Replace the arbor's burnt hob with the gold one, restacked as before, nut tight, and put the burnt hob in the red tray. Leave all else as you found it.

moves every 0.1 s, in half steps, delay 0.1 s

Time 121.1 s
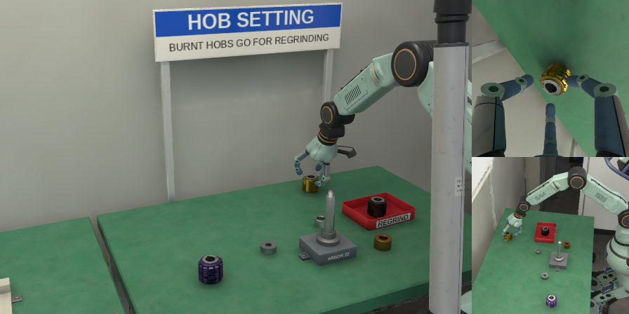C521 R561662640481590539442522422059t500461647i532519646m468519646e607557551

R499522501
R499512501t500505500i501500500m505497500
R500506503t500501500m505497500
Rm502499500
Rt500512496i482490494m515491494
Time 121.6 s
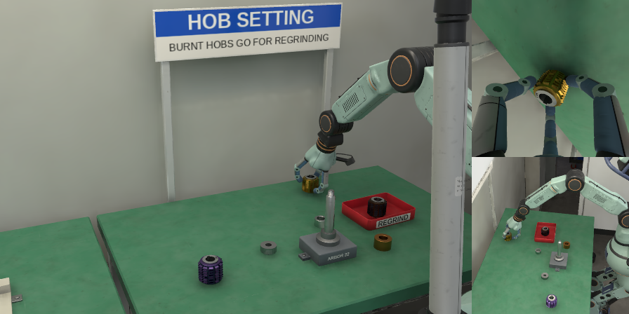C521 R561667641481590539442522422054t500466647i532519647m471517647e606561553

Rt500525490i468482485m529483484
Rt500533484i460477476m538478474
R500498500i463478478
R501486496500504500500m537479476
R504472490499506499500m536478476
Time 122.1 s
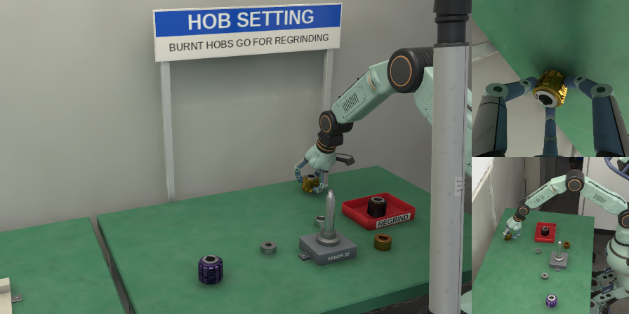C521 R561667641481590539442522422047t500468646i528517646m474516646e606561553

R503452481499510499500
R503440473500512497500
R503444473500512497500i466478479m533475477
R503464476497514497500
R499474475494518497500
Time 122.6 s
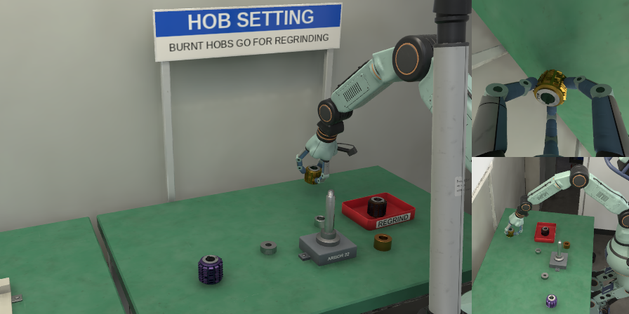C521 R562656636486591540435522427046t500468645i527517646m476517646e607552547

R497472465494524497500
R497464446494530495500
R496458432494534495500i466477479m533474477
R495458428494534495500
R495458428491536495500
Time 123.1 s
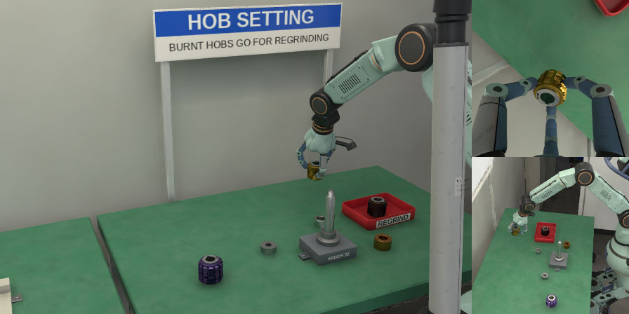C521 R562648624499593537420521444046t500468645i527517646m475516646e605545539

R496458427491536495500
R496458427491536495500
R493460432491534495500t500531486m532474477
R494464438493530496500
R497464438491532498500
